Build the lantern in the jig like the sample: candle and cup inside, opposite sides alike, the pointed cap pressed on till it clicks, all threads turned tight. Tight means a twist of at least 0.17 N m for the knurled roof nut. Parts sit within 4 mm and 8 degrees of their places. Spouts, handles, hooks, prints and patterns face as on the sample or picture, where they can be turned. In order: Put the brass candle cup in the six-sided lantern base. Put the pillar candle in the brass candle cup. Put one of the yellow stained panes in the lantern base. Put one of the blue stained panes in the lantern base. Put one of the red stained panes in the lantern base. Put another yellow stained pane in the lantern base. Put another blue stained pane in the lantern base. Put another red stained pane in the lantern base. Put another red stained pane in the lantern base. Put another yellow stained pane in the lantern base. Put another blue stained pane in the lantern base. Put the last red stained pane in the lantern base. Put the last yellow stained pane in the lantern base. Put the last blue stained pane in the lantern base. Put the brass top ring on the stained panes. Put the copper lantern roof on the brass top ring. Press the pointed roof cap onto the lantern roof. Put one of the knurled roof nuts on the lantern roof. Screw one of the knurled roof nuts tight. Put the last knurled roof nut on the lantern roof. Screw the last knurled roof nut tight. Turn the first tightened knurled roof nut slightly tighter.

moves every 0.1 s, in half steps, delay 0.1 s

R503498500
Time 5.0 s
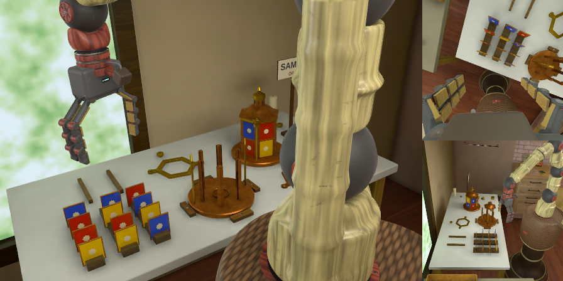C525 R443584433500600499558500581132e515454386

B500497498
B501490494
R504496502 B501479487
B502468480
B502458474
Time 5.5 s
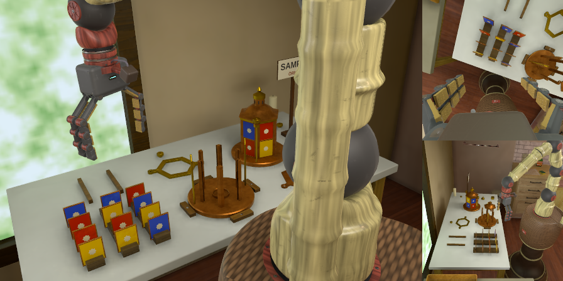C525 R449584442501600500561500580132e520455394

B503449469
B503441464
B503435460
B503431457
B503428455
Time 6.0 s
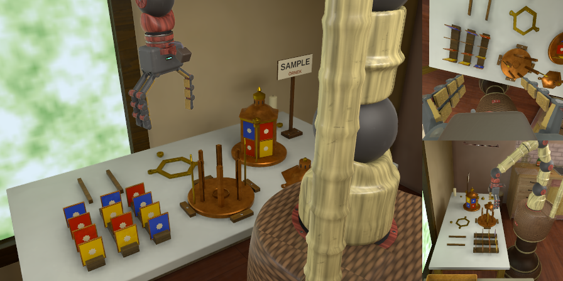C525 R477584479500600499570500571132e541454421

B502427455
B502428456
B503431457
B503435460
B502441464
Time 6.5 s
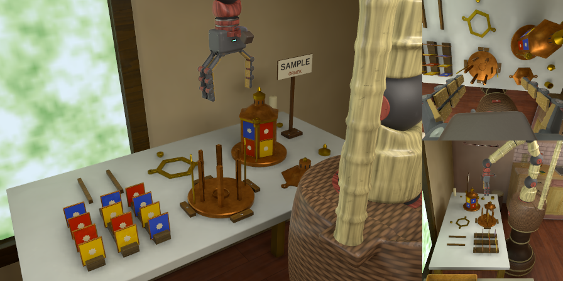C525 R516584517500600499580501559132e570454450

B502449469
B502458474
B502468480
B501479486
B501490493
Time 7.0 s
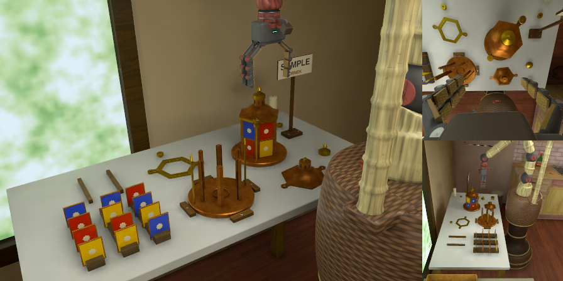C525 R541584536500600499585501552132e588454464

hold
hold
hold
hold
hold
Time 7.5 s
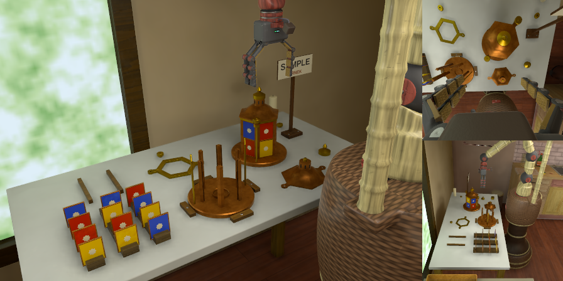C525 R541584536500600499585500552132e589454465

R513490500500498500460
R523488498500496500460
R550502497500494500460
R578524494500492500500
R595544497500488500500
